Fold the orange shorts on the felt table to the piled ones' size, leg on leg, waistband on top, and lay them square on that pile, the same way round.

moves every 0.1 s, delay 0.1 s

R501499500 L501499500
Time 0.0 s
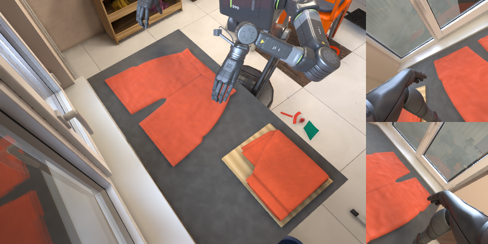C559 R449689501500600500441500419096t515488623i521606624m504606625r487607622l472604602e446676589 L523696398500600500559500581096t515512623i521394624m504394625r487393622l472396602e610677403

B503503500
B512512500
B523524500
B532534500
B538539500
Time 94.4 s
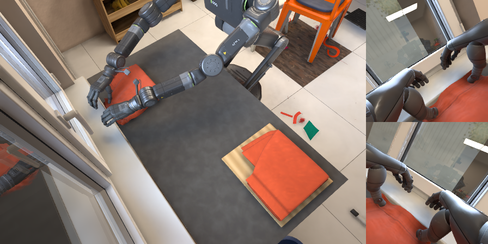C559 R381744419483585450445450433066t515506624i521588626m504588625r487588621l473588609e443699523 L397744397448585495579550536066t516494624i521413626m504413625r487412622l473414610e514701434

hold
R502498501 L502498502
R501495501t500501500 L502495502
R501490501 L502491502t499499501
R502484502e493494506 L502485501
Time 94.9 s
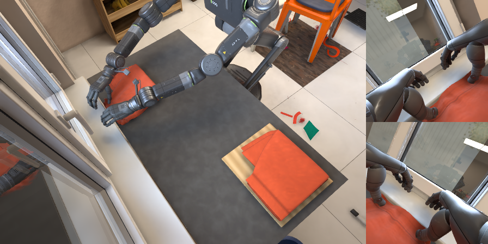C559 R380743419483585450445450433067t515506625i521588626m504588625r487588621l473588609e443699523 L397743397448585495579550536066t515494624i521413626m504413625r487412622l473414610e514701434

R503480502e491493509 L502481502
R504478504 L504477503
R507478505 L506477506t500500499
R509478507 L509477507
R512479509 L511479509e514504488
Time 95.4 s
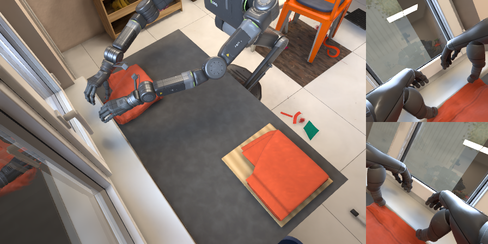C559 R382733420483585450445450433066t515506625i521588626m504588625r487588621l473588609e438698530 L398733398448585495579550536065t515493624i521413626m504413625r487412622l473414610e519703429

R514482511 L513482511
R515482512 L515483513
R515485513 L515485513
R514487512 L515486511
R512489510 L512489509
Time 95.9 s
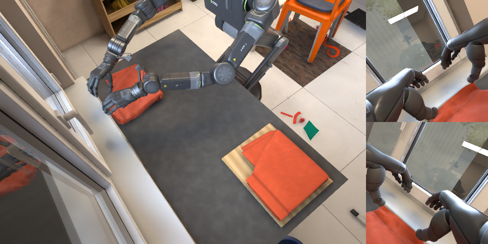C559 R388726425483585450445450433066t515506625i521588626m504588625r487588621l473588609e435701540 L405726403448585495578550536066t515494624i521413626m504413625r487412622l473414610e527707424

R510492507 L509492508
hold
R503498502
L501499501
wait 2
R504498505501500500500t500504500i500495500m500494500r500494500l500497500 L505498503500499499500t500494500i500505500m500506500r500505500l499501499
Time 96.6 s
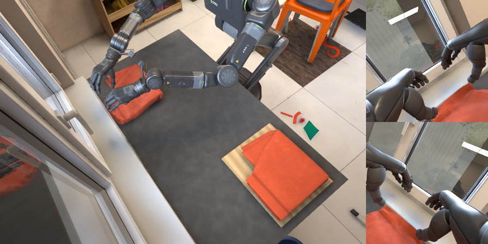C559 R390724427483585450445450433066t515506625i521588626m504588625r487588621l473588609e434702543 L407724405448585495579550536066t515494624i521413626m504413625r487412622l473414610e529708423

R507497510502501500500t500510500i500490500m500489500r500489500l500491500 L509498507501499498500t500488500i500510500m500511500r500511500l499507499
R510497516503501499500t500510500i500489500m500488500r500488500 L514497511501499497500t500488500i500511500m500512500r500511500
R512497521504501498500t500509500i500495500m500495500r500495500 L518496514501499496500t500498500i500501500m500501500r500506500
R514496525505501498500t500503500i500495500m500496500r500497500l499501499 L521496516501499495500t501491499i500504499m500502500r500504500l500502499
R515496527506501498500t499503500l499498499e492497522 L523497519501499494500t500498500i500503500m500502500
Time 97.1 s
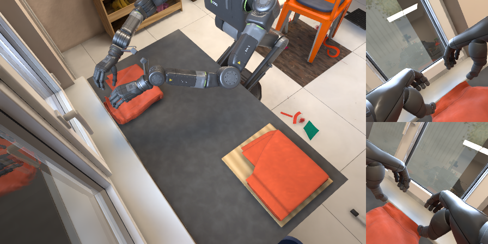C559 R394724433484587454444454432044t516517625i521577626m504576625r488577622l473579610e433703550 L413723409452587495580546538047t515484624i521421626m504422625r487423622l472421609e534711422

R516497528506501497500t500503499i500496499r500498500e493496523 L524498520502499494500t501494500i500506500m500503500l500502500
R516499529506501497500t500501500i500499500l500499500e494497522 L524498519502499494500t500501500i500501500
R517499528506501497500t500501500l500499500e496498521 L524499519502499494500t500501500i500501500m500501500
R516501528506501497500 L524501519501499493500i500499500
R516502527506501497500 L523502519501499493500e509501496
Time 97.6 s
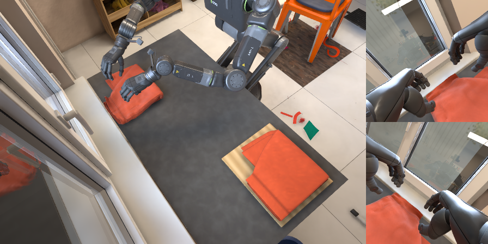C559 R402723447487592463440463429040t515519625i521574626m504574625r488575622l472577609e430702561 L425723418461592496583537541039t515480624i521426625m504425625r487425622l472423609e539714420

R516503528506501497500 L523504518502499494500
R516505527505501498500 L522506518502499494500
R515507527505501498500 L522507518502500495500
R515510526505501498500 L522508518501500495500
R514510526505500498500 L522511517501499495500
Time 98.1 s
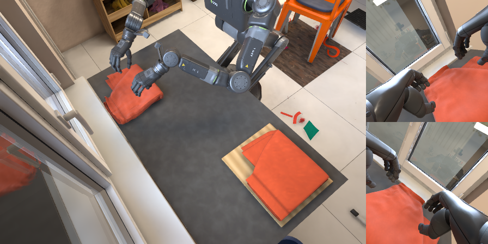C559 R410726460490595471438472427039t515520625i521574626m504574625r488575622l472576609e430703571 L436726427470595498586528542040t515480624i521425625m504426625r487425622l472423609e544716419

R515512526505500497500 L521512518501499495500
R514512525505501497500 L521512517502499495500
R514513524505501498500 L520512516502499495500
R512511521504501498500e501498516 L518512514501499495500
R510509517503500499500 L514509511
